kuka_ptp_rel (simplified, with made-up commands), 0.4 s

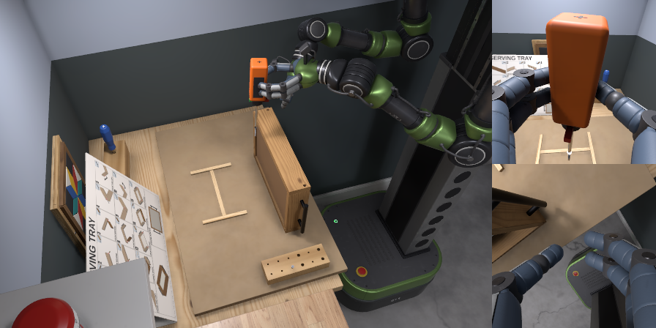R joints 10 -20 128 41 -78 108, 421 -202 1032, 29 0 -96, -49 -86 -15, 21, tips 0 -20 145, 12 19 147, -12 18 147. L joints -31 -6 129 23 -43 72, 558 -28 1278, 99 -10 -11, -11 -99 -6, 36, tips 0 27 145, 12 -26 145, -12 -26 146. Torso joints 787. Base. Camera 817 759 1951, -16 -62 -77, -96 28 -3

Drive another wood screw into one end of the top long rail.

R: GRIP(20.3)
L: PTP_REL {A1 -15.28, A2 3.68, A3 -0.62, A4 -22.89, A5 -2.57, A6 20.28}
L: GRIP(20.7)
